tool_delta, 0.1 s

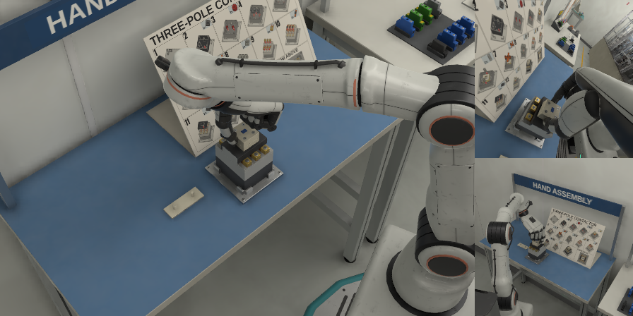R 11 970 833, 0 100 0, 75 0 66, 21, tips 21 38 176, 22 96 178, 10 64 89, -14 61 79, -31 59 72. Base. Camera 1115, 0 79 62, 100 0 0

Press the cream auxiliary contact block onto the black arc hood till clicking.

R500500499500500500485t504530491i504470491m500500500r500500500l501500500 B500500500
